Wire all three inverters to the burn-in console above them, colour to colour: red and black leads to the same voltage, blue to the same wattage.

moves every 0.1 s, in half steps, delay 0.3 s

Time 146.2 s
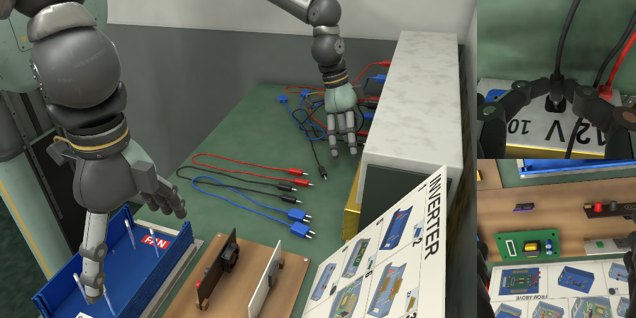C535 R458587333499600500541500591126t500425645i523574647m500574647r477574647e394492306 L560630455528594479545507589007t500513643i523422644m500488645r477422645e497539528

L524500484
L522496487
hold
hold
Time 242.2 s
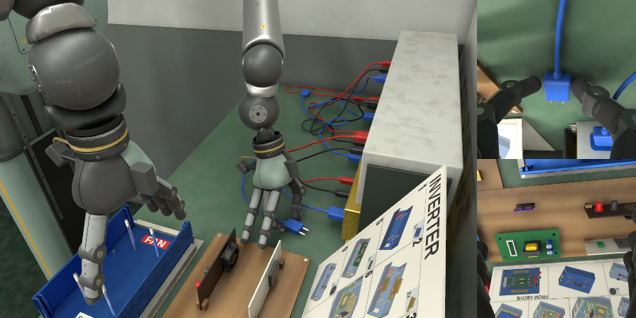C535 R457587333499600500541500591126t500425645i523574647m500574647r477574647e393492306 L513635390521594472568506573026t500522645i523398629m500479646r477398629e505533477

L501494504t500481492i500503502m500530486r500504503
L499482510t500470483i500506505m500544471r500506505e503486506
L501466518t500467480i500506505m500547467r500506505e507474517
L501448524500496500500t500466480i500506505m500547467r500506505e508468525
L502430526500494500500t500472485i500506505m500542474r500506505e508460529
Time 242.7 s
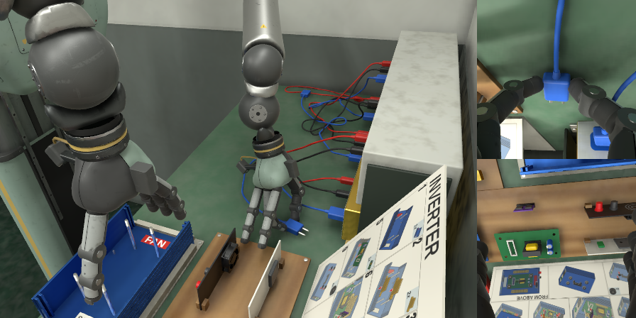C535 R457587333499600500541500591126t500425645i523574647m500574647r477574647e393492306 L513634391520594472568507573020t500520645i523400631m500482646r477400631e505532478

L501412524500488500500t500478490i500507505m500535481r500507505e505450521
L499404520500480500500t500484494i500507505m500528488r500507505e502446512
L500398514500476500500t500482493i500506504m500530486
L502402516500478500500t500478490i500504503m500534482
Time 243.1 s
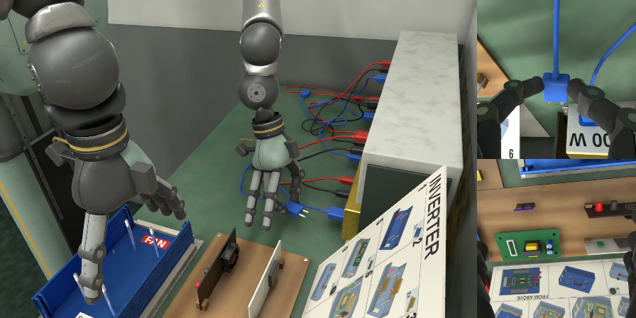C535 R457587333499600500541500591126t500425645i523574647m500574647r477574647e393492306 L514622395522594473566507575019t500518644i523406637m500482646r477407637e506523484

L515412532500482500500t500474488i500501501m500539478r500501500
L530430552502484500500t500471485m500542474
L543458571i500499499
L552484581t500477490i500501500m500534482r500498499e497494577
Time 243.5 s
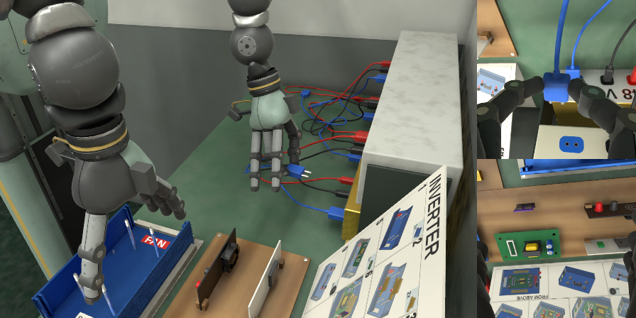C535 R457587332499600500541500591126t500425645i523574647m500574647r477574647e393492306 L515601399526594476553507585020t500519644i523413641m500482646r477412641e506512488

L557498585t500483493i500502501m500526488r500497498e494500582
L555500585t500485494i500504502m500525489e489502580
L553500585i500504502r500497498e487508575
L557498585500498500500t500484494r500500499e484508571
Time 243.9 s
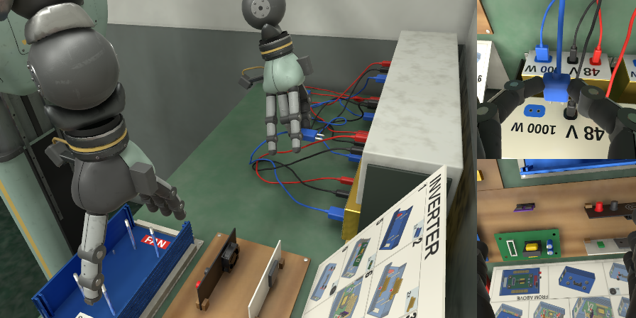C535 R457587333499600500541500591126t500425645i523574647m500574647r477574647e393492306 L525593414527594478548506587020t500519644i523414641m500482646r477416643e505509504

L557498585e481508567
L556502581i500503501r500502501e482510557
L557516556r500505503e490510530
L557528532e501516504
